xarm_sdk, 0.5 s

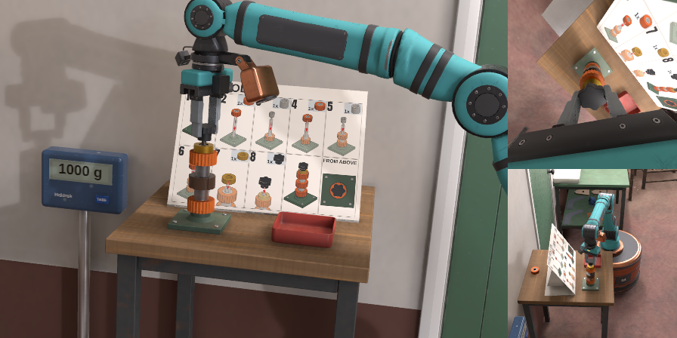R 904 183 200, 0 0 -100, -7 -100 0, 42. Base. Camera -6 1515 528, 49 -83 -24, -85 -52 6
arm.set_servo_cartesian([904.4, 183.0, 200.5, -179.7, 0.0, -3.8])
arm.set_gripper_position(323)
base.move(0.0, 0.0, 0.0)

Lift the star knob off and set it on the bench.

arm.set_servo_cartesian([872.9, 184.0, 221.9, -179.9, 0.1, -23.9])
arm.set_gripper_position(250)
base.move(0.0, -0.1, 0.0)
